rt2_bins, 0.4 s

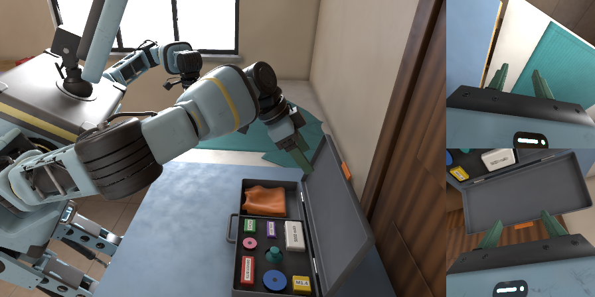R 687 -222 248, 58 -11 -80, 21 98 2, 80. L 421 268 139, 0 1 -100, -3 100 1, 50. Base. Camera 458 -780 603, 6 86 -50, 100 -8 0

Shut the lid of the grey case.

0 174 114 137 126 126 133 70 128 128 128 128 128 128 139 128 128 128
